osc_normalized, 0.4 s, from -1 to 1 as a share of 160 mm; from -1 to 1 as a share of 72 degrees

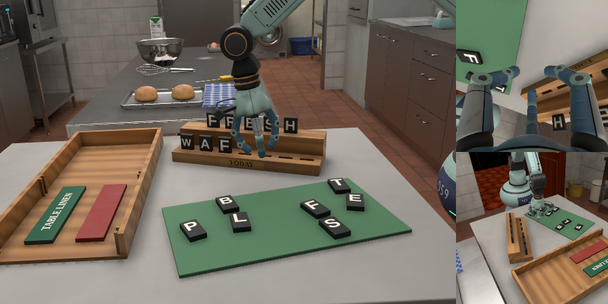R 501 -124 99, -17 3 -99, 1 -100 -4, 48, tips 0 -32 146, 27 16 146, -28 16 146. Base. Camera 596 841 481, -2 -93 -37, -100 4 -4

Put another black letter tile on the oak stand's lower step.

[-0.353, 0.536, -0.086, 0.245, -0.018, 0.190, 0.33, 0.000, 0.000, 0.000, 0.000, 0.000, 0.000, 0.000, 0.000, 0.000, 0.000, 0.000, 0.000]
